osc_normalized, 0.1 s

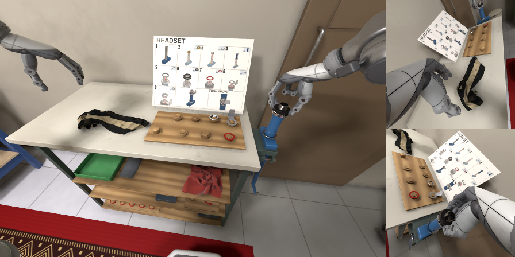R 546 -239 132, -1 -1 -100, 80 60 -1, 38, tips 14 22 134, 26 77 135, 7 76 135, -11 44 68. L 555 481 177, 0 0 -100, -64 77 0, 81, tips 11 -2 134, 25 -100 136, 7 -100 135, -11 -100 131. Base. Head 5 42. Camera 137 8 390, 74 7 -67, 9 -100 0

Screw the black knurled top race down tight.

[-0.002, 0.000, 0.001, 0.002, -0.001, -0.331, 0.55, 0.000, 0.000, 0.000, 0.000, 0.000, 0.000, -0.001, -0.007, 0.004, 0.000, 0.000, 0.000, 0.000, 0.000, 0.000, 0.000, 0.000, 0.000, -0.57, 0.000, 0.000, 0.000, 0.000, 0.000, 0.000, 0.000, 0.000, 0.000, 0.000, 0.000, 0.000, 0.000, 0.000, 0.000, 0.000, 0.000]
